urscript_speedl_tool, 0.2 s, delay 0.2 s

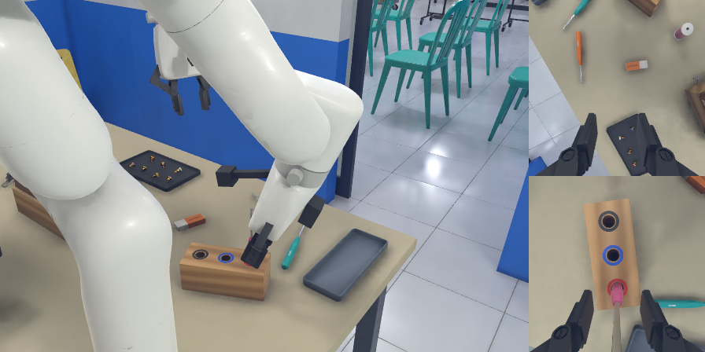R -1 452 610, -36 93 12, 32 0 95, 53. L -142 319 897, 16 96 -24, -90 5 -43, 44. Camera 549, 0 48 88, 100 -1 0

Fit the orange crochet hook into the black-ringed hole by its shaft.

speedl(in_tool([0.020, 0.001, -0.176, 0.00, 0.00, 0.00]), a=5) # right
rq_move(0) # right
speedl(in_tool([-0.127, -0.140, 0.142, -0.04, 0.69, -0.04]), a=5) # left
rq_move(162) # left
